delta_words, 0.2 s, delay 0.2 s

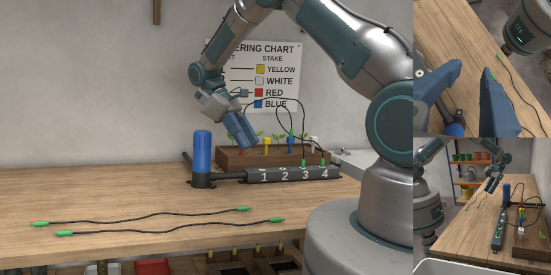R 118 242 999, 49 79 -37, -55 -4 -83, 42. Base. Camera 405, 1 22 98, 100 -3 0

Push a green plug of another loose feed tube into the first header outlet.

R right 1 down 22 near 38 tipnear 4 ccw 15 tipright 9 B500500500
